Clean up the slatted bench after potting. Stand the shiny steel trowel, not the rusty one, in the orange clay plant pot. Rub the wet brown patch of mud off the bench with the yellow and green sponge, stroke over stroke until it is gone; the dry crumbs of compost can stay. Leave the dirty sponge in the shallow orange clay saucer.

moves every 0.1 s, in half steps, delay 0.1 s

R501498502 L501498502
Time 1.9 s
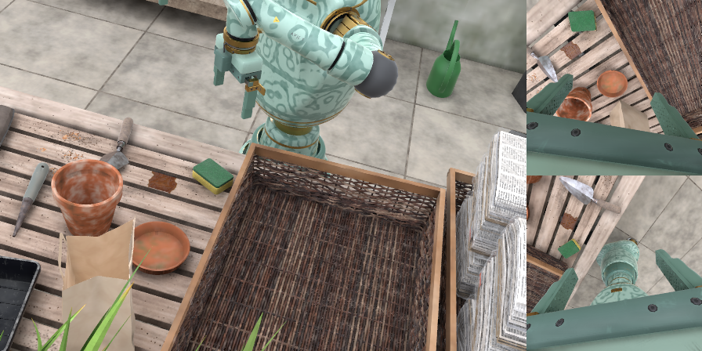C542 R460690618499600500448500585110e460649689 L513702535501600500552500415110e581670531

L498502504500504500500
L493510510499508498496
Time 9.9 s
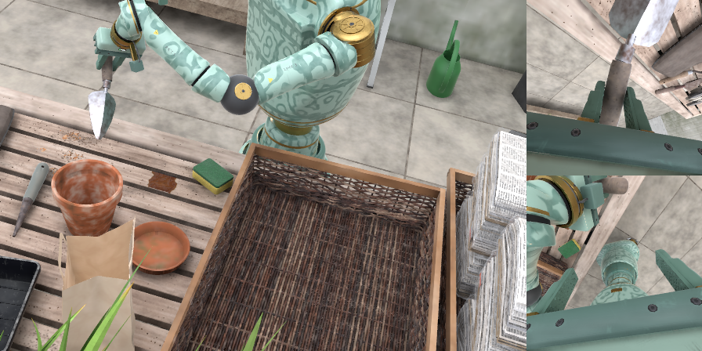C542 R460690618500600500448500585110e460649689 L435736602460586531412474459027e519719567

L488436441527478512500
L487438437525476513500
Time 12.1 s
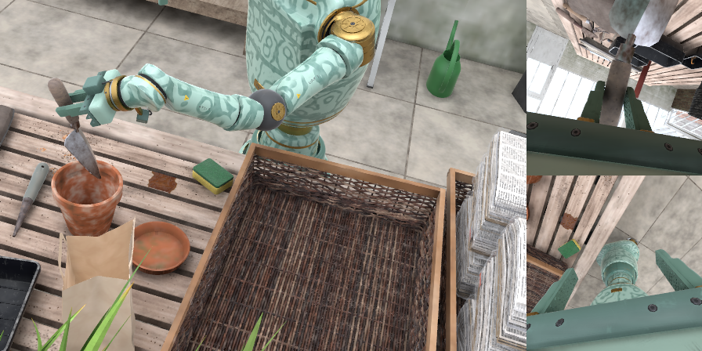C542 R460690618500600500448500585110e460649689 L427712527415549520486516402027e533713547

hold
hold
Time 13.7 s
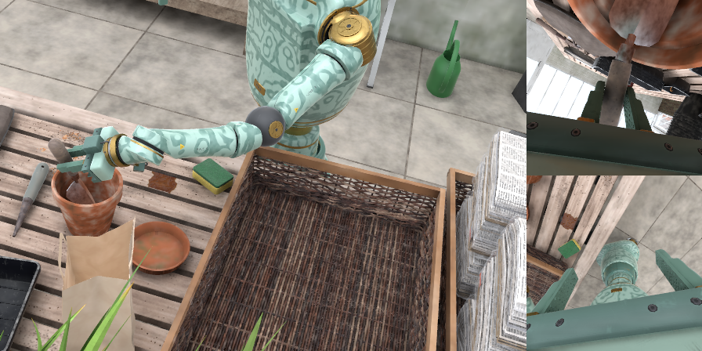C542 R460690618500600500448500585110e460649689 L426747523414549516494522403027e535727551

hold
L500502500
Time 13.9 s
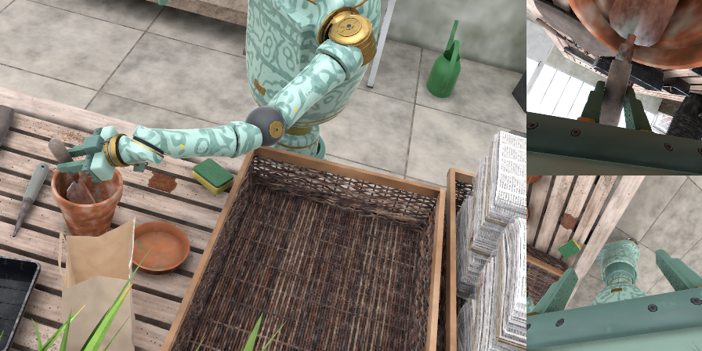C542 R460690618500600500448500585110e460649689 L427747523414549516494522403027e535727551

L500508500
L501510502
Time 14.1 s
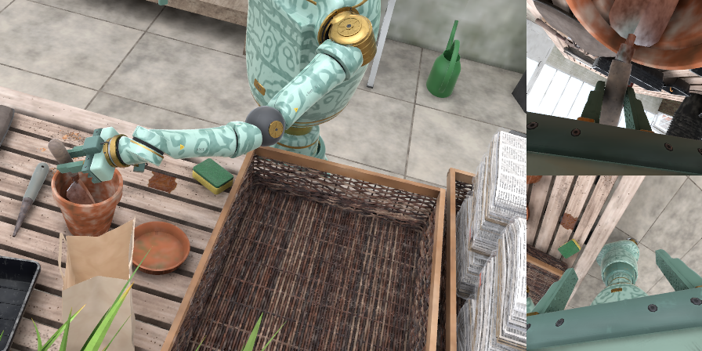C542 R460690618500600500448500585110e460649689 L426748522414549516494522403027e535727551

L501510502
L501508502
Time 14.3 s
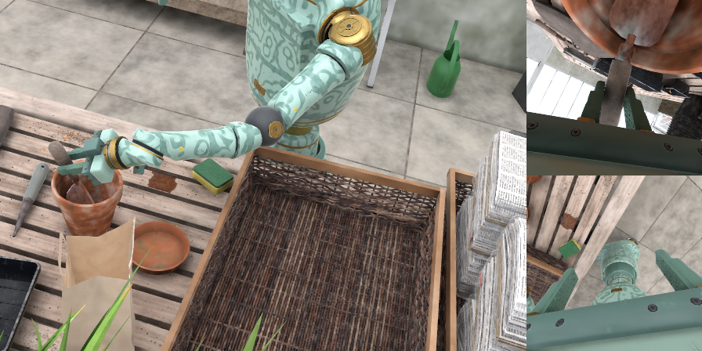C542 R460690618500600500448500585110e460649689 L426749522414549516494522403027e535728552

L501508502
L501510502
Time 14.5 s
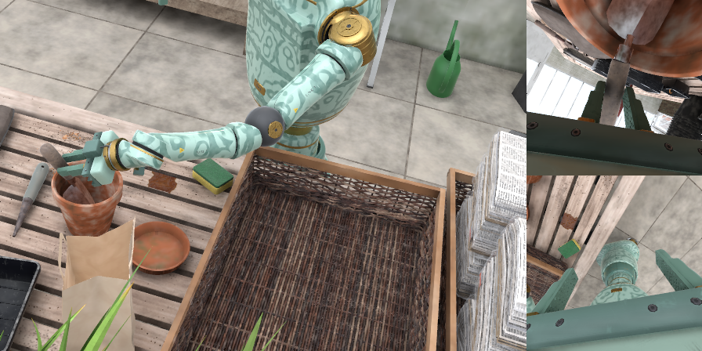C542 R460690618500600500448500585110e460649689 L426750522414549516494522403017e535728552

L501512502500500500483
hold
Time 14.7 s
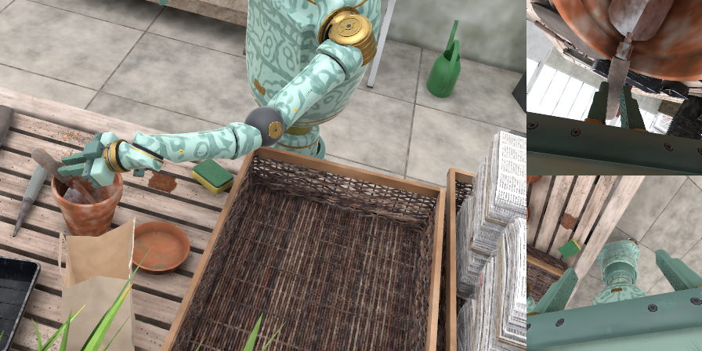C542 R460690618500600500448500585110e460649689 L427751523414549516494522403012e535728552

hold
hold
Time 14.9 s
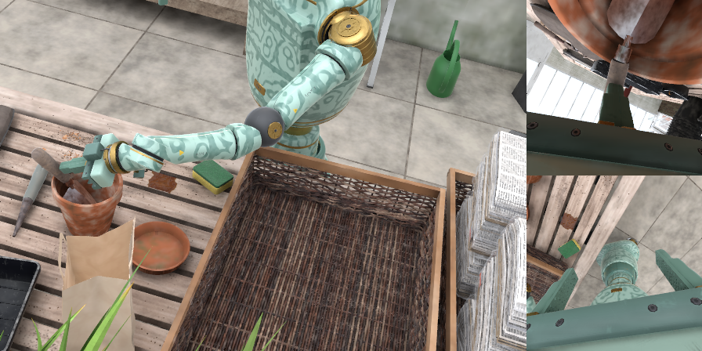C542 R460690618500600500448500585110e460649689 L426752523414549516494522403000e535729552

L513492500500500500512
L526486498499500498533
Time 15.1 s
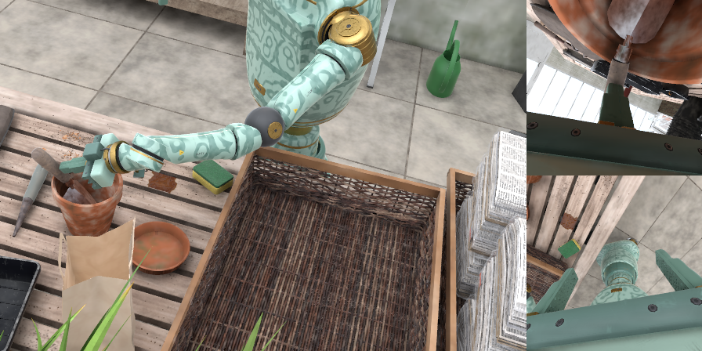C542 R460690618500600500448500585110e460649689 L427752523414549516494522403000e535729552

L546484501495504494500
L557486509493506488516
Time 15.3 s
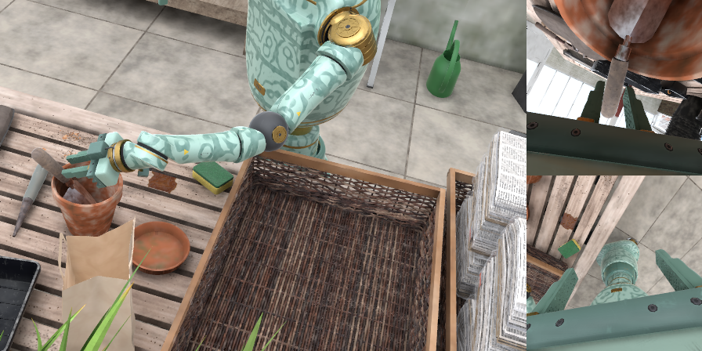C542 R460690618500600500448500585110e460649689 L430750522415550516494521402033e537731551

L563496523490510480500
L558504534487514472509
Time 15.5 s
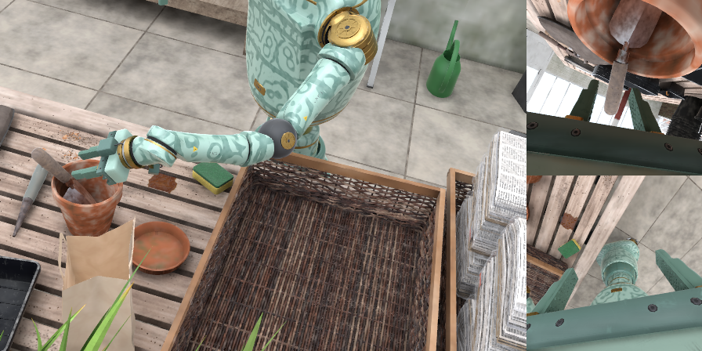C542 R460690618500600500448500585110e460649689 L436749524418555516493519402043e543733548

L556508541484516469500
L556510541484516469509
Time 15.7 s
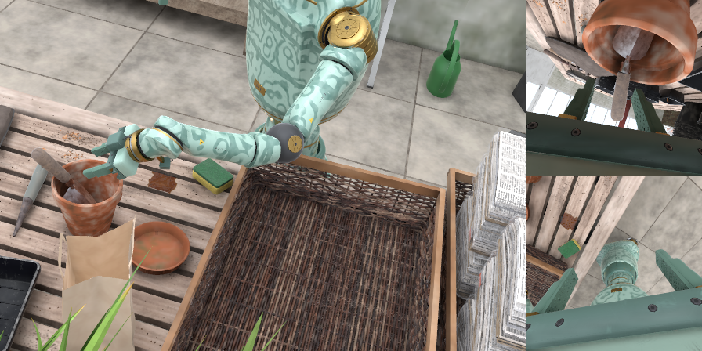C542 R460690618500600500448500585110e460649689 L442750527425564517490514402052e547734546

L556512541483516468500
L556510541483516468509
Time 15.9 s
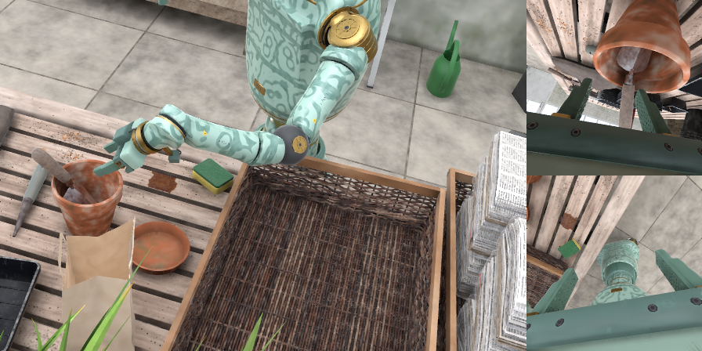C542 R460690618500600500448500585110e460649689 L448751532433572517486510402061e550733544

L556510541483516468500
L557508539483516468509
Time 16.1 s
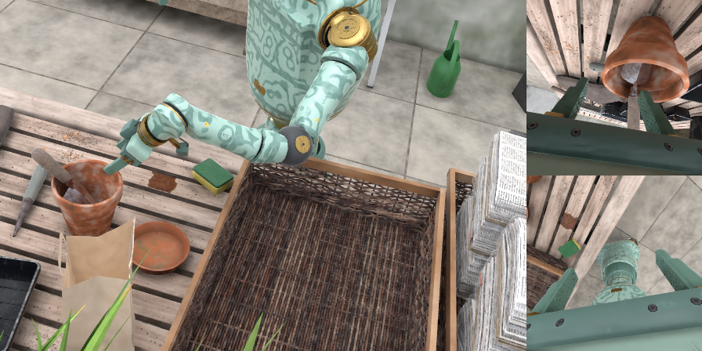C542 R460690618500600500448500585110e460649689 L454752536443580515481505402070e551732543

L556508538483516468500
L556508538483516468509
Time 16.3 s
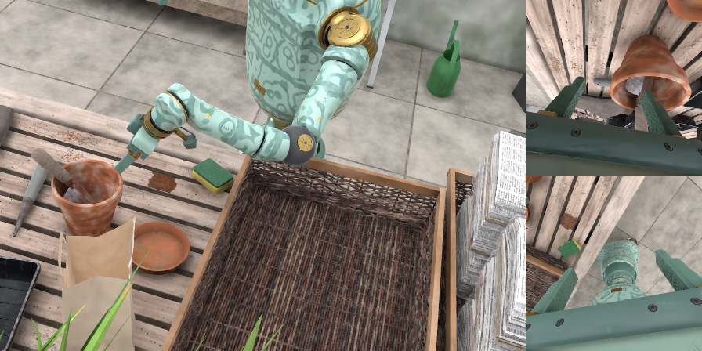C542 R460690618500600500448500585110e460649689 L459753540452587513477502403079e553730541

L556506538485516466500
L558506537485516466506
